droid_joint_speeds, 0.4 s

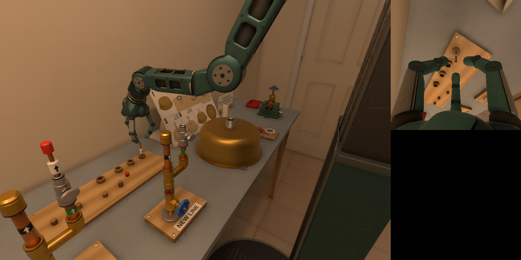R joints -12 17 73 -11 -50 -163, 536 83 106, 1 0 -100, -100 1 -1, 37, tips 0 -27 153, 23 13 152, -23 13 152. Torso joints 839. Base. Camera -23 510 467, 51 -74 -44, -82 -57 1

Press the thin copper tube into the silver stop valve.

[0.00, 0.08, -0.48, -0.05, 0.39, 0.10, 0.82, 0.000, 0.015, 0.001, -0.009, -0.006, 0.000, 0.011, -0.004, 0.000, 0.000, 0.000, 0.000, 0.000]
